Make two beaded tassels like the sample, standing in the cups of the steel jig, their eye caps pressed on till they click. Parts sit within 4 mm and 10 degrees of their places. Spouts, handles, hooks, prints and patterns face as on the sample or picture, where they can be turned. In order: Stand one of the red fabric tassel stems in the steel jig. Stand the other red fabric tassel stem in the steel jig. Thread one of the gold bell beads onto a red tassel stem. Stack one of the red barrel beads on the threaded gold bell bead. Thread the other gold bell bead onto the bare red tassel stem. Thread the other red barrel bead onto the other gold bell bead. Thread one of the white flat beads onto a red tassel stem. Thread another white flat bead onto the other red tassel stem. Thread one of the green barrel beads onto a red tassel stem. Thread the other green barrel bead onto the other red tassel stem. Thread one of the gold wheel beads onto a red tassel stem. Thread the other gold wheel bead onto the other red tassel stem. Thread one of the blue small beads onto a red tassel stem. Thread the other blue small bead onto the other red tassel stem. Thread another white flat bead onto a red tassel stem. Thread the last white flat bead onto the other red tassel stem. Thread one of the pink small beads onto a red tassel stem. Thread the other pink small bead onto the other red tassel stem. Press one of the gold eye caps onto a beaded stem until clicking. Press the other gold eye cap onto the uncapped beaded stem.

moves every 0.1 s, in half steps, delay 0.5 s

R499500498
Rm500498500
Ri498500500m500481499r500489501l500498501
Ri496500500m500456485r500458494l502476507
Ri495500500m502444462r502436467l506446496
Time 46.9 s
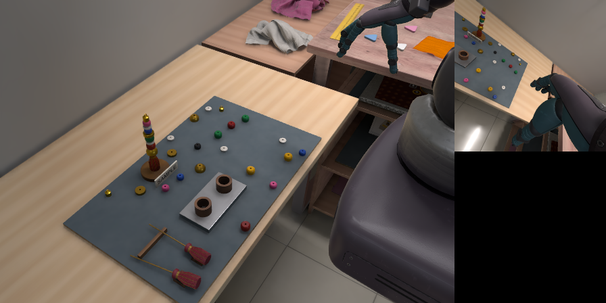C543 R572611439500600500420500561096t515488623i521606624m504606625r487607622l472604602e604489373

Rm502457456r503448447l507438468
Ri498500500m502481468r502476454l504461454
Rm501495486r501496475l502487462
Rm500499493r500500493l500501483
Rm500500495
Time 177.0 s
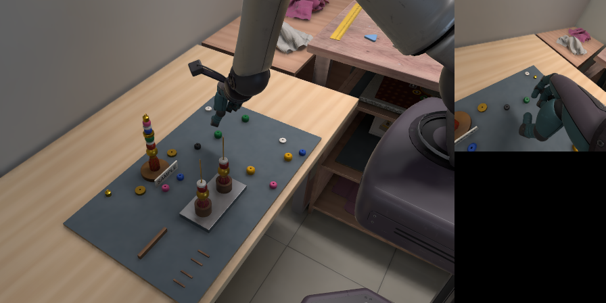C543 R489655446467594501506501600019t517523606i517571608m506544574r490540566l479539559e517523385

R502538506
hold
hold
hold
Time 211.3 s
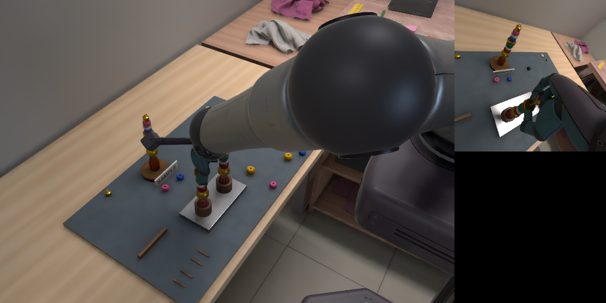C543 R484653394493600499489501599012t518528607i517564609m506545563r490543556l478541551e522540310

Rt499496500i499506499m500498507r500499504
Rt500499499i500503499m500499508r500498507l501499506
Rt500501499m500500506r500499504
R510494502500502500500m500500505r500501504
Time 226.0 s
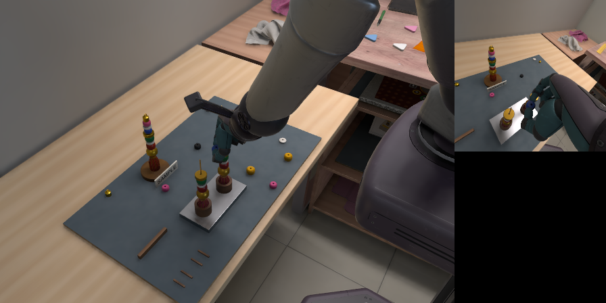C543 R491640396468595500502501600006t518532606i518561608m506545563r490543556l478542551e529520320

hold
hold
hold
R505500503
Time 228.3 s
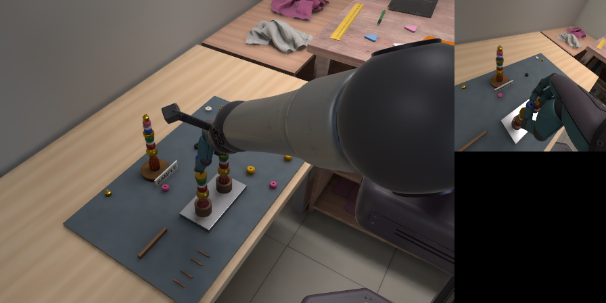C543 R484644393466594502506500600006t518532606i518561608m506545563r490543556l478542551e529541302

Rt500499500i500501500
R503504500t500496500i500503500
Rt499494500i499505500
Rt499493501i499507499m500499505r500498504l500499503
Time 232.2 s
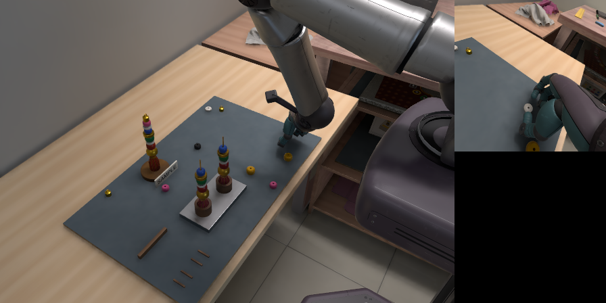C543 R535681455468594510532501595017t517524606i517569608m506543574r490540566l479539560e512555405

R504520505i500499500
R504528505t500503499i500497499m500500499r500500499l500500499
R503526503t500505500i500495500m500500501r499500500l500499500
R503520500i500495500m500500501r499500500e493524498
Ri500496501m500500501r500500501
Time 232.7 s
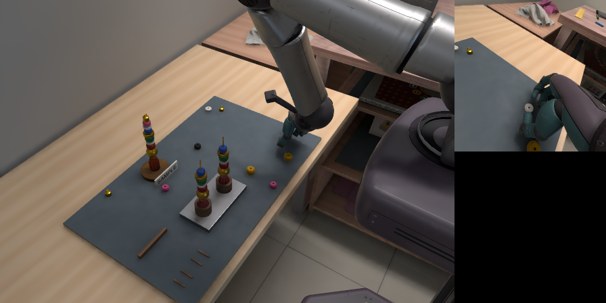C543 R534681455468594510532501595017t517524606i517569608m506543574r490540566l479539560e511555405

Rt500502500i501495500
Rt500502500i501495500l500501500
R503500500t500502500i501495500
Rt500499499i500499499r500500499
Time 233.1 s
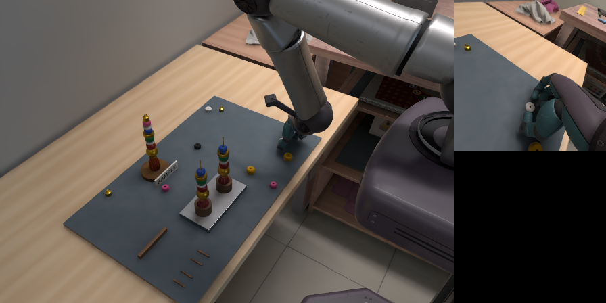C543 R535685456468594510532501595012t517528606i517566608m506543574r490540566l479539559e511559406

Rt500502499i500497498m500500498r500500498l501500499
Rt501505498i501495497m500500497r500500497l501500497
Rt501506498i501495497m500500497r500500497
R500498500t500507497i501493497m500500497r500500497
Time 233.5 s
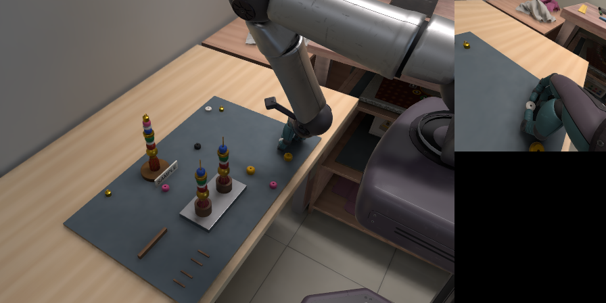C543 R535686456468594510531501595008t517530606i518561608m506543575r490540567l479539560e511560405

R497486497m500500497r500500497l501500498
R494468490500498500500m500500497r500500497l501500498
R481442472500494500500t500506497m500500497r500500497l500500498
R464422452500492500500m500500497r500500497l500500498
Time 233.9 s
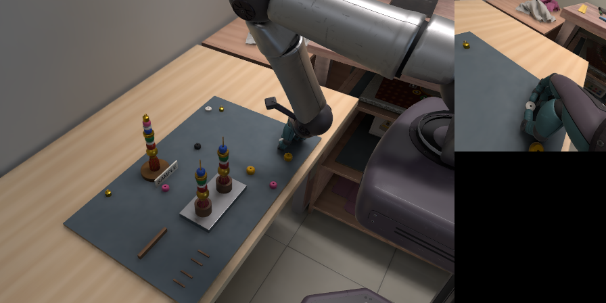C543 R535686456468594510531501595007t518530607i518561608m506543572r490540564l479539558e511560405

R448412434500492500500
R441410422500492500500m500500497r500501497l500501498
R437412417500492500500e491408376
R434414414500492500500e499412364
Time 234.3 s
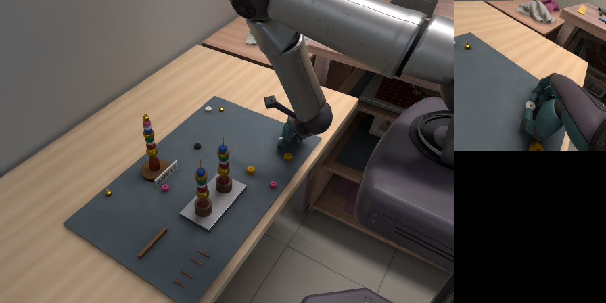C543 R534684456468594510531501595007t518531607i518561608m506543569r490540561l479539556e511558405

R433416413500494500500m500501498r499501499l500501499e509416357
R431418411500494500500e522418354
R431420411500494500500e534426349
R433422410500492500500t499506497m500501499r500502499l500501499e544436340
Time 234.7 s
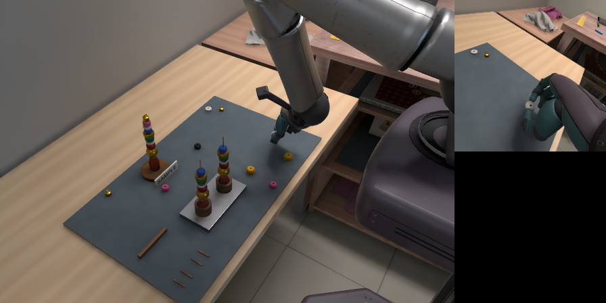C543 R527671446468594509527501596007t518531607i518561608m506543566r490540558l479540553e509544393

R431424411498492501500e552452336
R434430414498490501500e557468340
R443448431500490503500e548486369
R458466449e535498409
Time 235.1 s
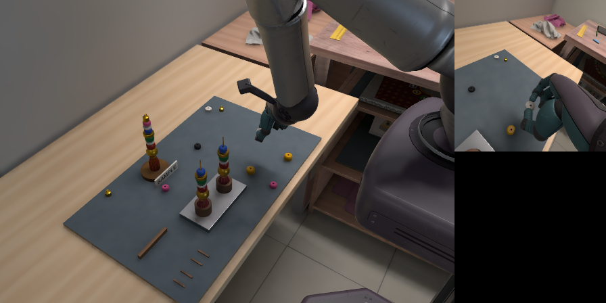C543 R514655430468594508523500597007t518531607i518561608m506544563r490541557l478541552e511526364

R475482471500494500500e519502449
R490492488e509502477
R497498497500498500500
hold
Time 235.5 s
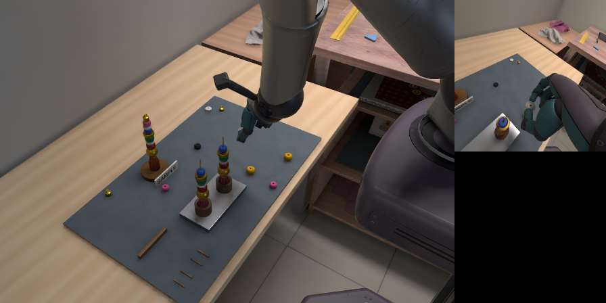C543 R503643416467594506518500598007t518531607i518561608m506545563r490543556l478542551e520520338

hold
hold
R494500502
R486500502
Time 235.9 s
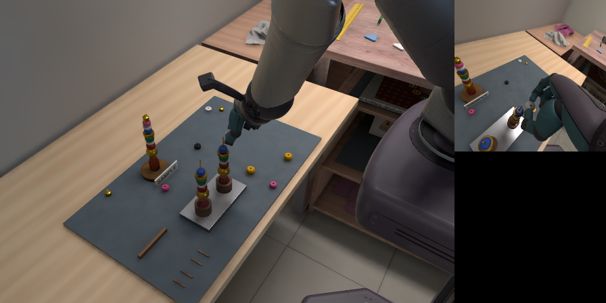C543 R498640411467594505515500599007t518531607i518561608m506545563r490543556l478542551e522520332

R481500503
R484502500
R491506502
R497508503
R501510502
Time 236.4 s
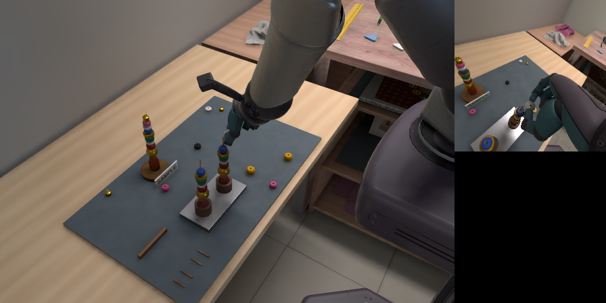C543 R497640411467594505515500599007t518531607i518561608m506545563r490543556l478542551e522521331

R503514500
R503522500
R503530500
R503534500
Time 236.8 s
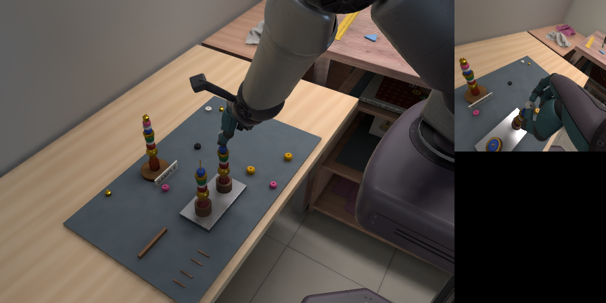C543 R495641411467594505515500599007t518531607i518561608m506545563r490543556l478542551e521522330

R503530500t500504497i501494497
R503520500t500501499i500498499
R503510500t500499500i500501500
Rt500496501i500503500
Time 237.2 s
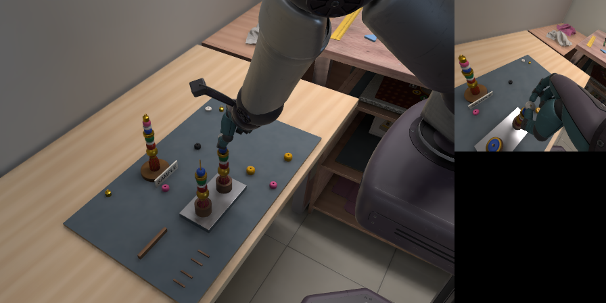C543 R495644411467594505515500599007t518531607i518561608m506545563r490543556l478542551e520524331

Rt499494501i499505500
R503500500t499494500i499508500m500499505r500498504l501498502
Ri499505499m500498507r500499504l500499503
Rt500499499m500499508r500498507l500499504
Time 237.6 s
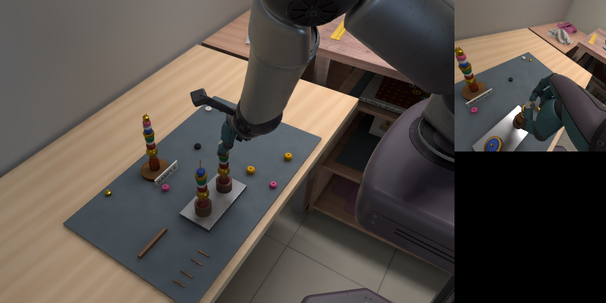C543 R495649411467594505515500599008t518531607i518562609m506545563r490543556l478542551e516527334

Rm500500506l500499503
Rm500500505r500500504l501498504
Rr500500502
R504498502r500500502l501499504
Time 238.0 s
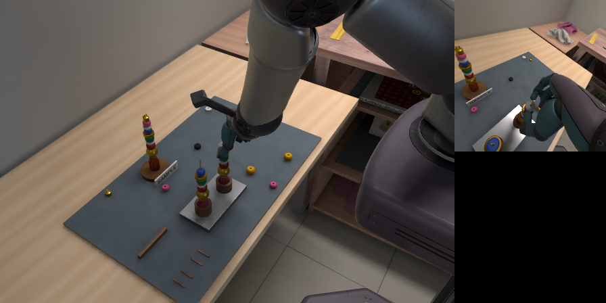C543 R495649411467594505515500599017t517524607i517569608m506544567r490541559l478541553e516527334

Rl500500502
Rr500500502
hold
hold
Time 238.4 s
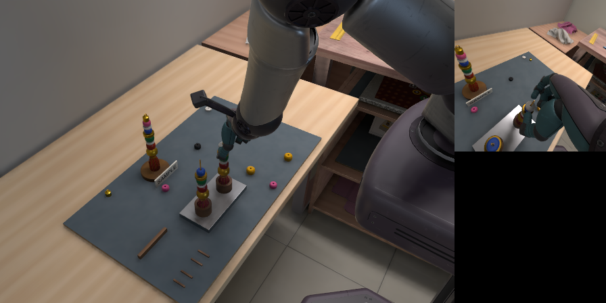C543 R495649411467594505515500599017t517524607i517569608m506543574r490541564l479539557e516527334

R513490502500494500500
R522482507500488500500
R533478529500478500500
R537482555500468500500i500501500
R529496589498462501500e509464688
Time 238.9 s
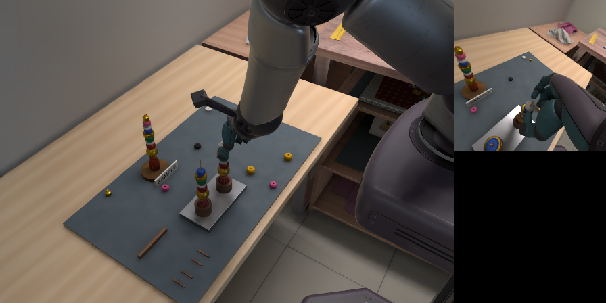C543 R495649411467594505515500599017t517524607i517569608m506543574r490541566l478539559e516527334

R519512613498460501500e509492701
R506528629498462501500e513516695
R496536636498464501500e519532684
R487544638500468503500
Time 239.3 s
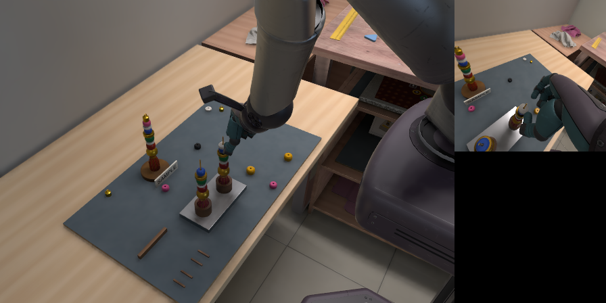C543 R498647413467594502507500600017t517524607i517569608m506543574r490541566l478539559e517522342

R480546636501470502500
R476552634500472500500
R469552632500472500500
R466556629500472500500
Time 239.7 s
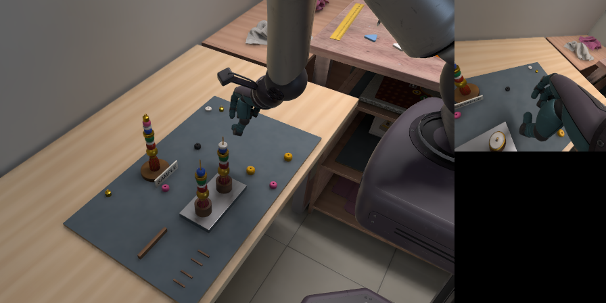C543 R500650434467594494483501598017t517524607i517570608m506543574r490541566l478539559e519520380

R462556628501472502500e556578620
R460560625501472502500e564590617
R458564623501470502500e568602610
R457568616501468502500e557618594
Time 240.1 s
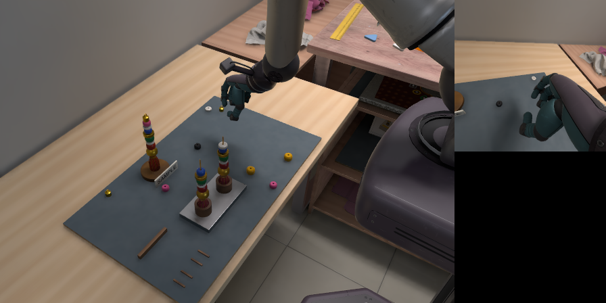C543 R495658456469594488466501594017t517524607i517570608m506543574r490541566l478539559e524529405

R462570606503466500500e532632568
R472562574502470499500e511614538
R483550541502476499500
R492530515
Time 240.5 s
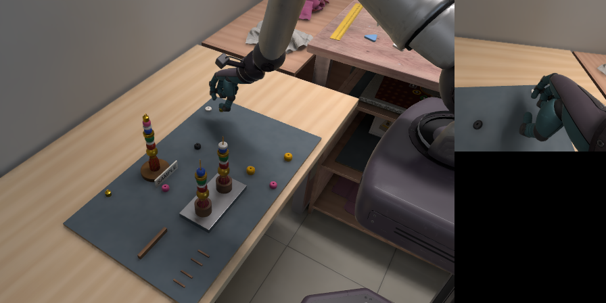C543 R488668477471594482451501587017t517524607i517570608m506543574r490541566l478539559e534543425

hold
hold
R500500497500498500500
hold
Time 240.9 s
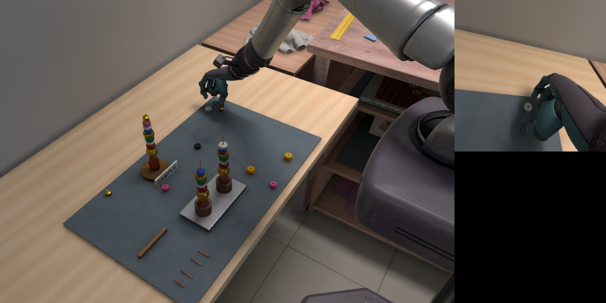C543 R483679491474594478436501577017t517524607i517570608m506543574r490541566l478539559e538561434

hold
hold
R499510498
R498520501t500501500
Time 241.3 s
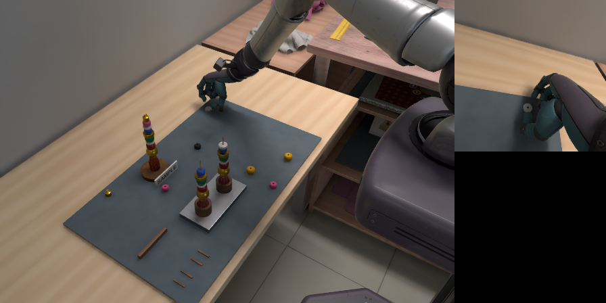C543 R483681492475594477434500575017t517524607i517570608m506543574r490541566l478539559e538564434

R497528503t500503499i500497499r500500499
R498526501t500505500i500495500r500499500
R500518500
R502510499i500496500
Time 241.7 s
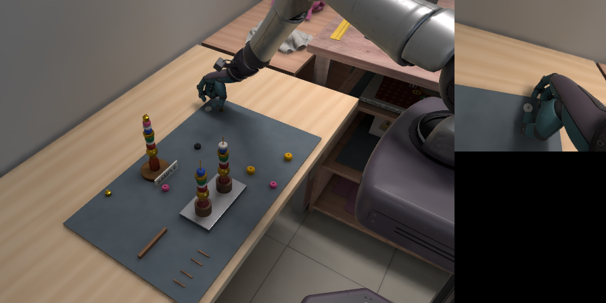C543 R482681492475594477434501575017t517524607i517570608m506543574r490541566l478539559e538564434

Ri501495500
Rt501501500i501495500
Rt501502500i501495501
Rt500502500i500498500
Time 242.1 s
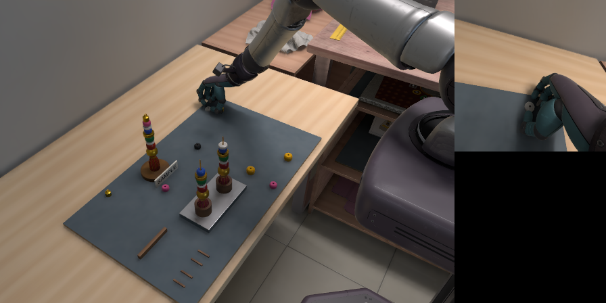C543 R482686492475594477434501575011t517529606i517566608m506543574r490540566l478539559e538569435

Rt500501499i500499499r500501499
Rt500503497i500497497m500500497r500500497l501501498
Rt500504497i501495497
R500498497t500505498i501494498m500500497r500500497l501501497
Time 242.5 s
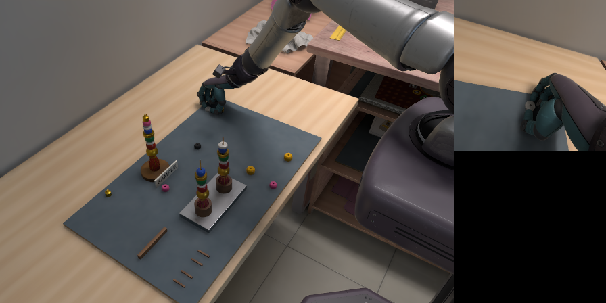C543 R482686492475594477434501575008t518530607i518561608m506543574r490540566l478539559e538570435

R499498496t500504499i501494498m500500497r500500497
Rt500501500i501496499m500500497r500500497l500500498
Rm500500497r500500497l500500498
Rm500500497r500501498l500500498
Rt499502498m500501498
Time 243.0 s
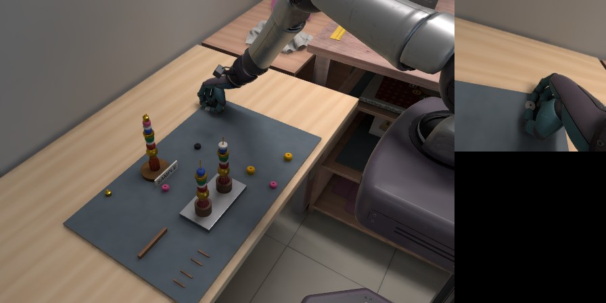C543 R482686492475594477434501575006t518531606i518561608m507543571r490540564l479540557e538570435

hold
hold
R500484494500506500500
R501468486500514500500
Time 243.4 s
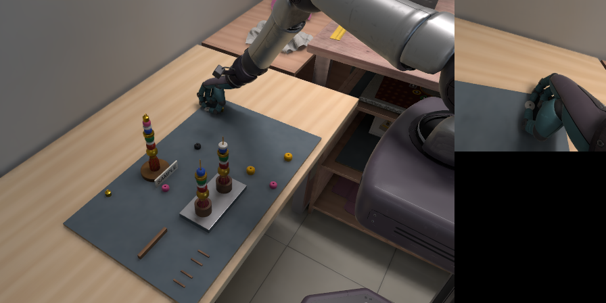C543 R482686492475594477434501575007t518531607i519561608m507543568r490540560l479540555e538570435

R500440460501522502500
R501422431501528502500
R502414401500528500500e466372442
R503416381499528498500e432378406
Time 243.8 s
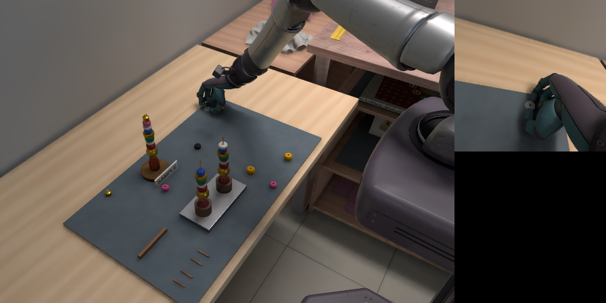C543 R482686492475594477434501575007t517531607i519561608m507544566r490541560l479540554e538569435

R505422374499526498500t500502499i500495497r499501499e415392380
R508424374499526498500t500503499i500494497m500500499l500501499e419406369
R511428375500524500500m500500498r500501498l500501498e429416363
R509430373500522500500t500505498i501493497m500500497r500501498
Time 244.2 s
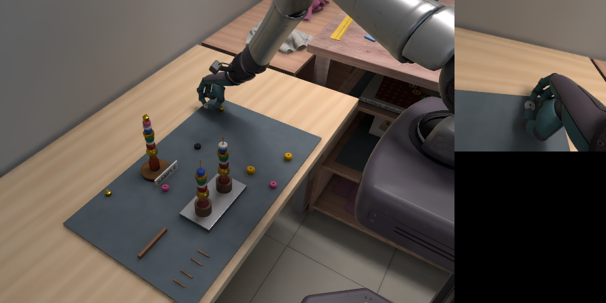C543 R481677485471594481444499583007t517531606i519561608m507544566r490541560l479540554e537552431

R510434370500522500500t500505497i501493496r500501498l500501498
R511436369500522500500r500501498
R513440368500522500500m500501499
R514442366500522500500
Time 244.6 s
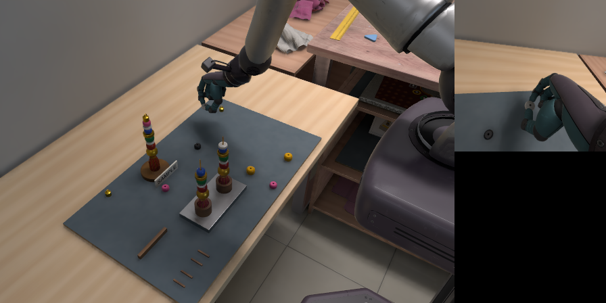C543 R482664465470594485457501590007t518531607i518561608m507544566r490541559l478541553e524535410

R513446365500522500500
R514448364500522500500
R516454365500524500500e520476306
R515458368500524500500e535492296
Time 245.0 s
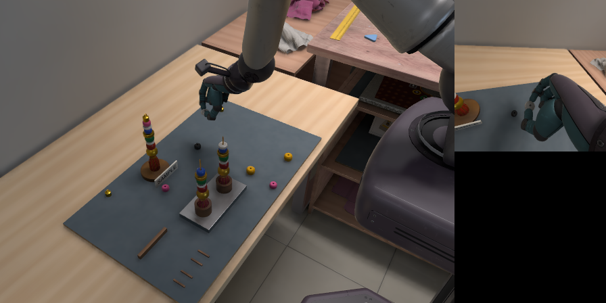C543 R483653444468594489469500595007t518531607i518561608m507544563r490543556l478542551e517524386

R514470372500528500500e546514286
R512478376500530500500e559542277
R508490396500528500500e559562296
R501500422498524501500e550572335
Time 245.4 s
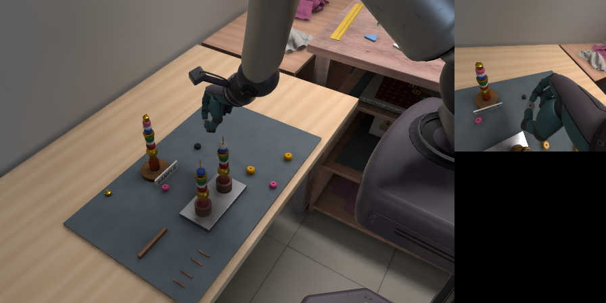C543 R485644421467594493481500598007t518531607i518561608m507545563r490543556l478542551e518517357

R496504453498516501500e533562392
R497504479t500503498i501495497
Rt500502498i501496498m500499501r500500501l501499501
Rm500499502r500500502l501499502
